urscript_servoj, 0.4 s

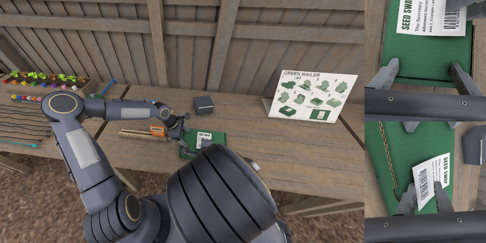R joints -84 52 -52 137 27 -16 -73, 400 -52 100, 70 -1 -71, 71 -1 70, 28. L joints 29 48 51 108 -41 41 -49, 448 45 91, 3 -51 -86, -100 0 -3, 84. Torso joints 492. Base. Head 8 50. Camera 48 12 702, 64 9 -77, 14 -99 0
servoj([-1.4672, 0.9117, -0.9022, 2.3991, 0.4793, -0.2755, -1.2666]) # right
rq_move(191) # right
servoj([0.5042, 0.8431, 0.8929, 1.8767, -0.7136, 0.7176, -0.8543]) # left
rq_move(60) # left
set_torso([0.492])
set_base([0.000, 0.000, 0.0000])
set_head([0.1381, 0.8729])

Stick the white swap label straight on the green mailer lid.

servoj([-1.5703, 0.8684, -0.9712, 2.4235, 0.4984, -0.1564, -1.2849]) # right
rq_move(144) # right
servoj([0.4978, 0.8459, 0.8821, 1.8752, -0.7209, 0.7184, -0.8487]) # left
set_head([0.1369, 0.8735])
